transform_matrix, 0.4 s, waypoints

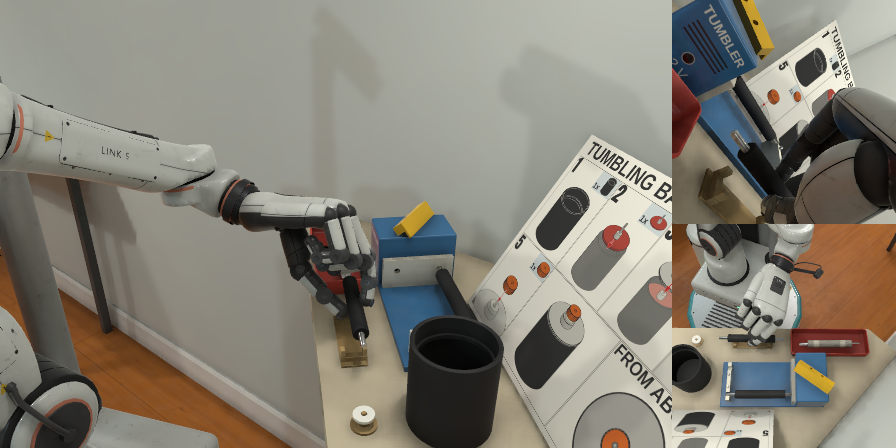R 366 271 63, 54 -32 -78, 83 36 43, 6, tips 22 46 176, 22 84 177, 9 62 95, -14 58 84, -31 58 76. Camera 535 -345 487, -27 86 -43, 96 29 -1
matrix: -0.139 0.830 0.540 0.366 0.875 0.358 -0.325 0.271 -0.463 0.427 -0.777 0.063; gripper: 0.006; thumb: 0.022 0.046 0.176; index: 0.022 0.084 0.177; middle: 0.009 0.062 0.095; ring: -0.014 0.058 0.084; little: -0.031 0.058 0.076

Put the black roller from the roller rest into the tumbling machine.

matrix: -0.064 0.759 0.648 0.422 0.857 0.375 -0.354 0.310 -0.512 0.532 -0.674 0.073; gripper: 0.001; thumb: 0.023 0.059 0.172; index: 0.024 0.074 0.173; middle: 0.009 0.062 0.090; ring: -0.014 0.060 0.080; little: -0.031 0.059 0.073
